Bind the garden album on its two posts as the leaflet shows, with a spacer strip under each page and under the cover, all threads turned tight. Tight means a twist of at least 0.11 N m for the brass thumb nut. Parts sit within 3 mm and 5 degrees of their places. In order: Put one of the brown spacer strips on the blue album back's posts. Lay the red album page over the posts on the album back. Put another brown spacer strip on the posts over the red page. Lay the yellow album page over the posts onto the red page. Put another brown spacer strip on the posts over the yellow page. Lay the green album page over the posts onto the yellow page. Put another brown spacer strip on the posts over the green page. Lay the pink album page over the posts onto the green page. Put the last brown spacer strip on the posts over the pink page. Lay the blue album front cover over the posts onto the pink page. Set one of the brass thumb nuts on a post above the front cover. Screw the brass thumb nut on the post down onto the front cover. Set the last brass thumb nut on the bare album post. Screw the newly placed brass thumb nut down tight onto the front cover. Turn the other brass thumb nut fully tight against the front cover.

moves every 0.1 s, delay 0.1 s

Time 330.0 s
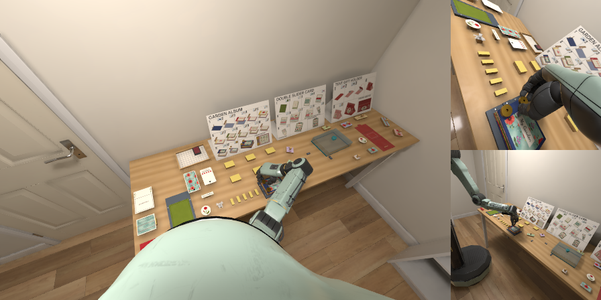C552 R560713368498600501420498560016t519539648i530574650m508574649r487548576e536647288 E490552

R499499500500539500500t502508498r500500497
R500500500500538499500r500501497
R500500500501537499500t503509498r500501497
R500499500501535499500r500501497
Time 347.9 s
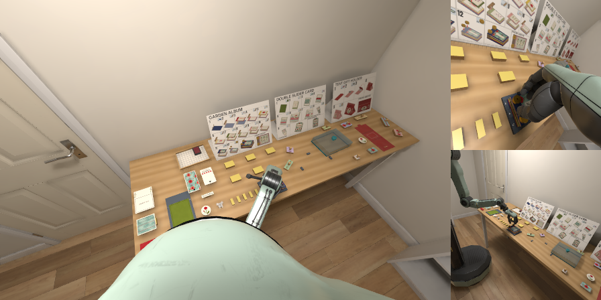C552 R562707364501600501545498590028t519533649i531580650m508580650r487549579e510661260 E490552

R501500496500482500500
R502500496500482500500
R502500496500482501500
R502500496500482501500
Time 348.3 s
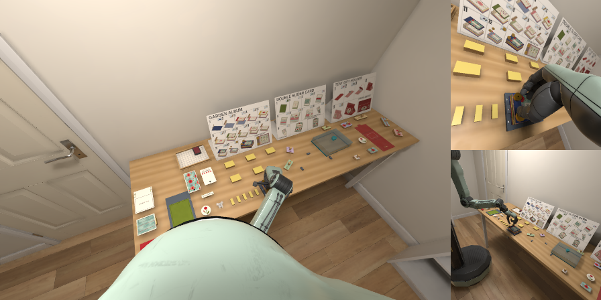C552 R562707362501600502518498598028t519533649i531580650m508580650r487548579e512661261 E490552

R502500497500482500500
R502500496500482500500
R502500496500483500500
R501500496500483500500
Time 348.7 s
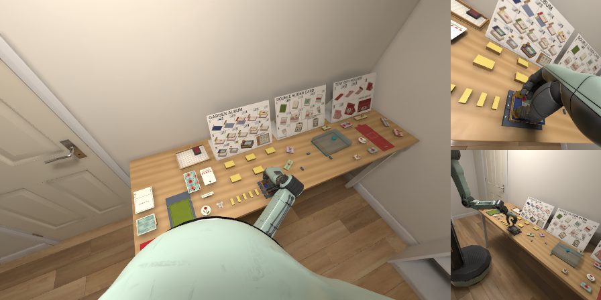C552 R563707361500600502490498599028t519533649i531580650m508580650r487549579e516660264 E490552

R501500496499482500500
R502500496499482501500
R502500496500482501500
R502500497500482500500
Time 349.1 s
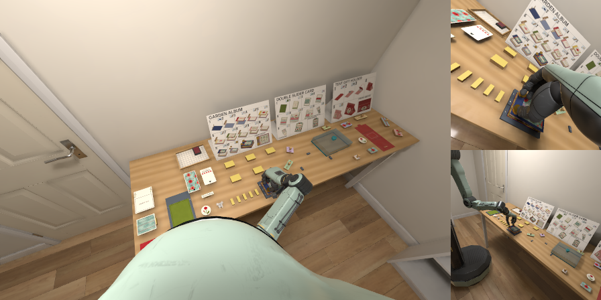C552 R564707359499600502462498593028t519533649i531580650m508580650r487548579e522658268 E490552

R502500497499483500500
R502499496499483500500
R502499496500482500500
R501500496500483501500
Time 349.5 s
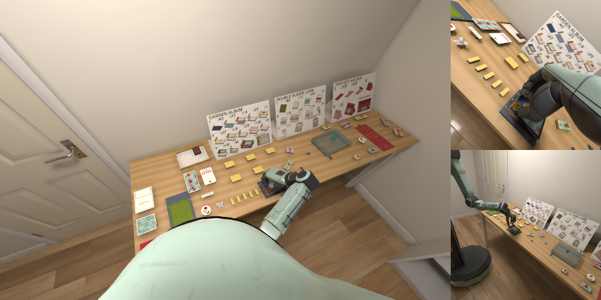C552 R565707357499600501438498579028t519533649i531580650m508580650r487548579e528656273 E490552

R501500497500486501500
R501502498500489500500
R500509498499493500500
R500513499499496500500
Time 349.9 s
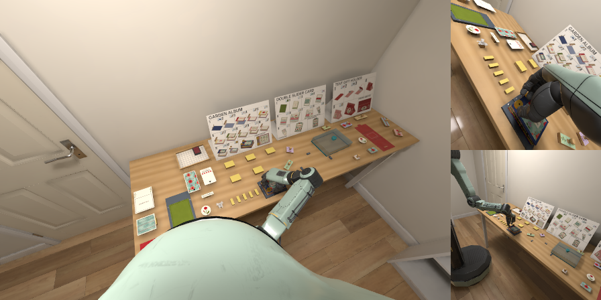C552 R565708356498600502424498565028t519533649i531580650m508580650r487548579e532653278 E490552

R500513500
R500510500
R500505500
hold
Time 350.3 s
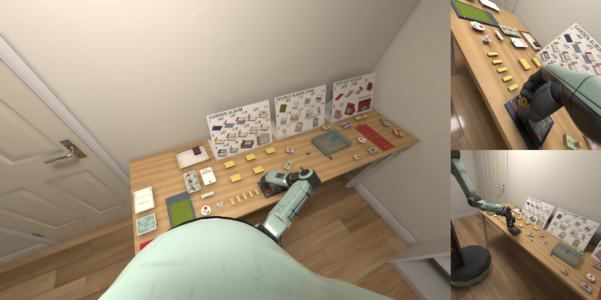C552 R565713356498600501422498563028t519533649i531580650m508580650r487549579e533652279 E490552

R500500500
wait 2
R500500500
R500501500t500502500i500498500m500498500
Rt500505500i500495500m500495500
Ri500495500
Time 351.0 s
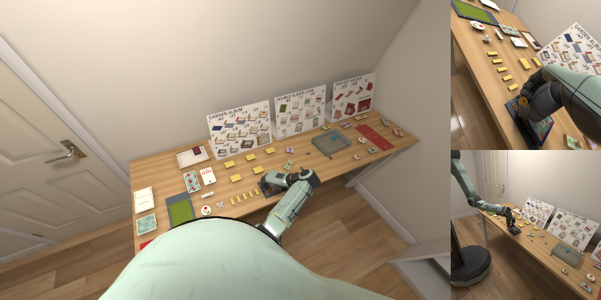C552 R565713356498600501422498563027t519533649i531579650m508579650r487548579e533652279 E490552

Rt500505500i500495500m500495500
Rt500499500i500495500m500495500
Rt500499500i500494500m500495500
Rt500503499i499499499m500500499
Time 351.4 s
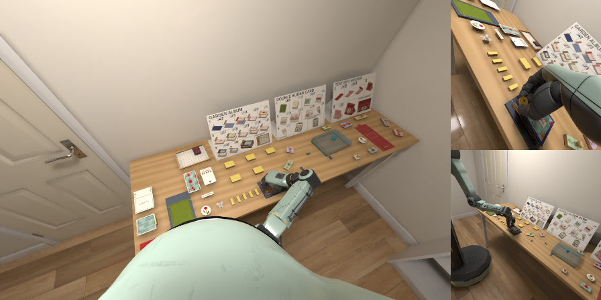C552 R565713356498600501422498563018t519537649i531574650m508573650r487548579e533652279 E490552

Rt501515496i499495498m500496498r500500498
Rt503526492i498491496m499492496r500500496
Rt503530489i498486495m499487494
R499500500500503500500t503528490i497486495r500500496
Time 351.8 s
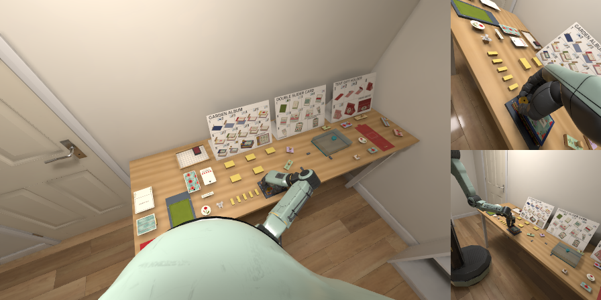C552 R565713356498600501422498563014t520539648i531572650m508572649r487549577e533652279 E490552

R499500500500516500500i497485495r500500497
R499500500500528500500r500500497
R499500500501532499500r500501497
R500501500501532499500i497487495r500501497
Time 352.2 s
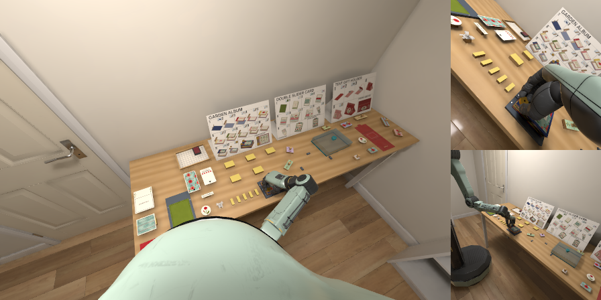C552 R565713356498600501444498583012t516540648i531571650m508572649r487549573e528655273 E490552

R500501501500531500500t508528489r500501497
R501500501500527500500
R501500501500515499500m499486494r500501498
R501501501500505499500
